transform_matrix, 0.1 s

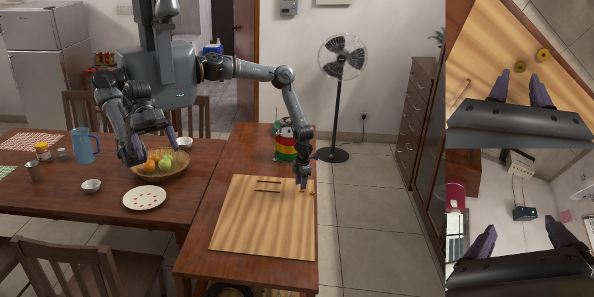R 674 -225 621, 78 0 -62, 0 100 0, 94. L 324 576 57, 0 0 -100, 99 -11 0, 40. Base. Camera 1670 -490 1144, -80 38 -46, 44 90 -3
right matrix: -0.622 -0.001 0.783 0.674 -0.002 1.000 0.000 -0.225 -0.783 -0.002 -0.622 0.621; gripper: 0.094
left matrix: 0.113 0.994 0.000 0.324 0.994 -0.113 -0.005 0.576 -0.005 0.001 -1.000 0.057; gripper: 0.040
base: 0.000 0.000 0.000

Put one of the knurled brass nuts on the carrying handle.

right matrix: -0.622 -0.001 0.783 0.674 -0.002 1.000 0.000 -0.225 -0.783 -0.001 -0.622 0.621
left matrix: 0.113 0.994 0.001 0.324 0.994 -0.113 -0.005 0.576 -0.005 0.001 -1.000 0.048
